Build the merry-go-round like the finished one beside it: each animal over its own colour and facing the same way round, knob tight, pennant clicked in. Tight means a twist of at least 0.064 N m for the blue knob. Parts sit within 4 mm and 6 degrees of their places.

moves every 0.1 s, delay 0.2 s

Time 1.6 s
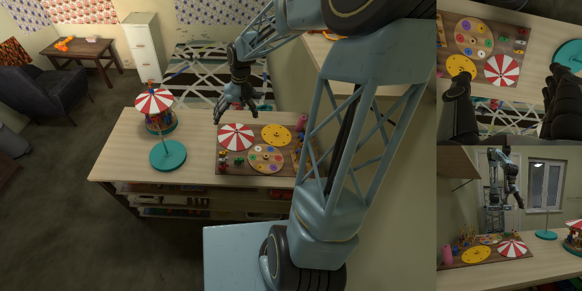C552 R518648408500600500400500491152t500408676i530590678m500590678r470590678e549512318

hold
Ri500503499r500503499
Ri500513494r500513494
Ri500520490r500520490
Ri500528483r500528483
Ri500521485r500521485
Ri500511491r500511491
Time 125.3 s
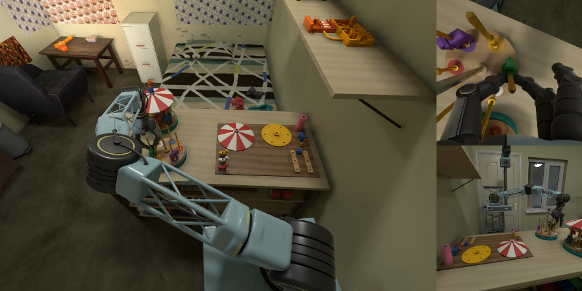C552 R409699402505597475403498474012t500481675i530594677m500516678r470594676e436599313

hold
Rt500499500
Rm500500499
Rt500497500m500502500
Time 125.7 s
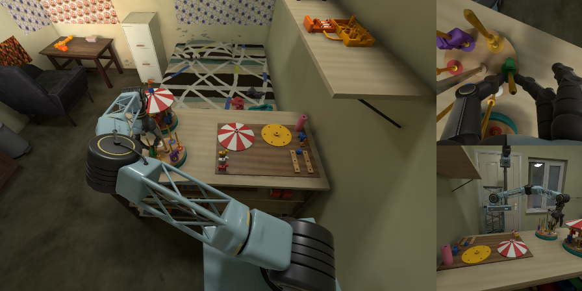C552 R409699402505597475403498474016t500479675i530594677m500518678r470594676e436599313

Rt500493500i500510495m500507500r500510495
Ri500517491r500519489
Rt500496500i500523486m500504500r500520488
R501497500t500499500r500519487
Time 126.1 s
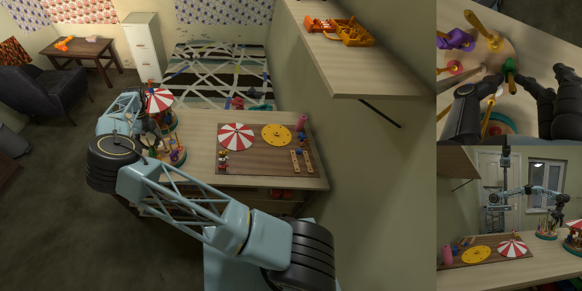C552 R409699402505597475403498474026t500474675i530603673m500523678r470603672e436599313

R501487500i500511491r500513491e500496498
R500474500i500507493r500508494e501490496
R500460499i500506495r500504497e503481496
R500449500t500502501m500497500r500502498e506474497
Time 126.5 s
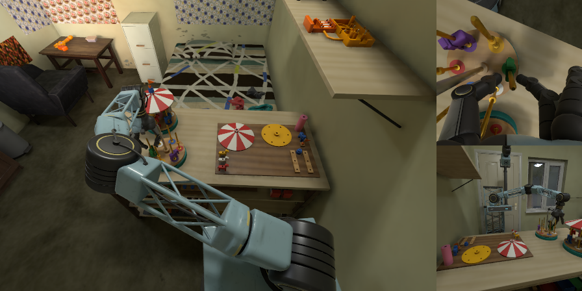C552 R409693402505597475403498474028t500473676i530620661m500525678r470623659e436596312

R500442501t500501500m500497499r500501499e508472498
R500442502t500505498i500498502m500491497r500498501e509474500
R502444503t500502500i500499500m500499500r500502498e510476502
R508447504t500504499i500499500m500495499r500502498e511476503
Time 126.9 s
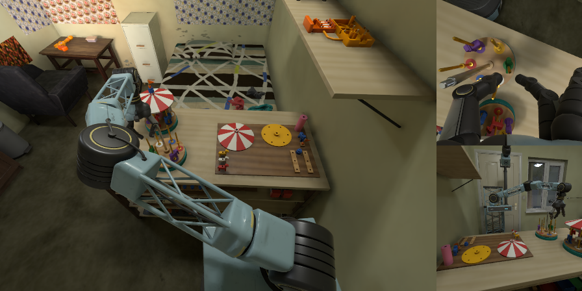C552 R409670403505597476404498474023t500474675i530624657m500521677r470622660e439585311

R516451504t500507498i500497503m500491497r500500499e511476502
R524456504t500500501i500505496m500503501r500505496e511477501
R532463505499500499500t500498501i500505496r500503497e511479501
R539468506i500504496r500503497e511479501
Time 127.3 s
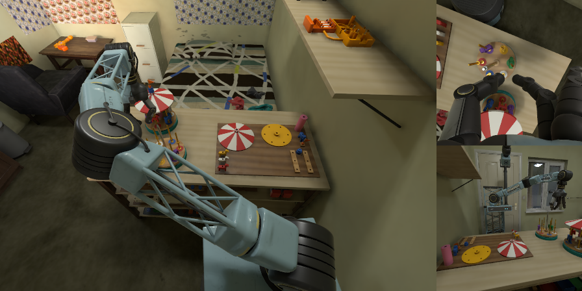C552 R415649404505597476404498474012t500479674i530621661m500515676r470618663e444574311

R546473507r500505496e512479501
R551479508500501499500r500505496e512482501
R557485509e511484503
R560491510r500504496e511486506
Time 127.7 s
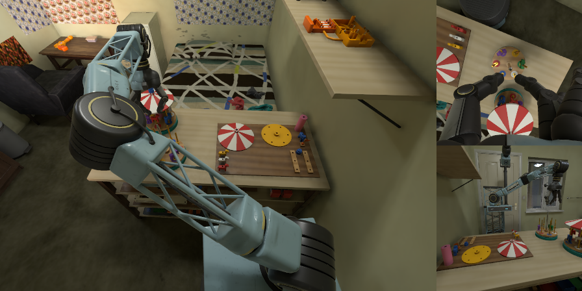C552 R434637408505597475403498474022t500476676i530624657m500522678r470621661e449565311

R562496510500500498500e511489508
R563501510500501498500e511492510
R563505510500501498500e511494513
R563508510e511496515
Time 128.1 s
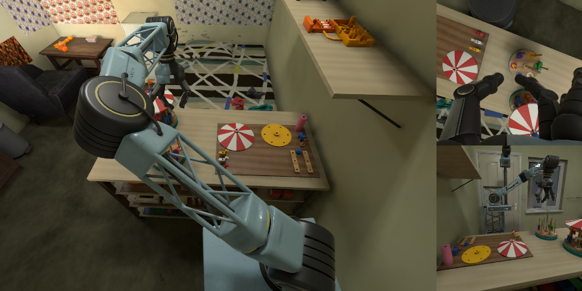C552 R460635412506597475403499475022t500476676i530624657m500522678r470624657e454560314

R563510510e511499517
R562512510500501498500e511500519
R562514510e512501521
R562516510e513503523
